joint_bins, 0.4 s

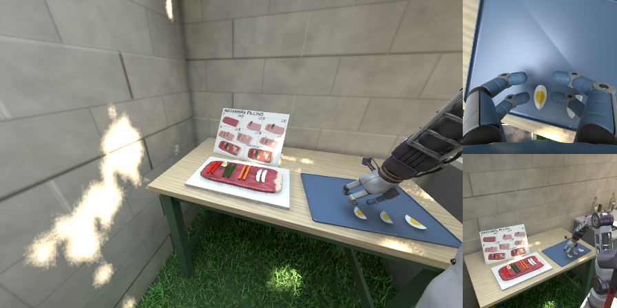R joints 41 17 119 26 31 28, 742 -295 54, 35 0 -94, 0 -100 0, 34, tips 18 -26 131, 18 25 130, -18 25 131, -18 -25 131. Torso joints 309. Base. Camera 333 186 460, 89 -4 -46, -4 -100 0

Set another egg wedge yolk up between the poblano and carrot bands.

127 137 138 133 107 138 69 128 128 128 128 128 128 128 128 128 128 128 128 128 128 128 128
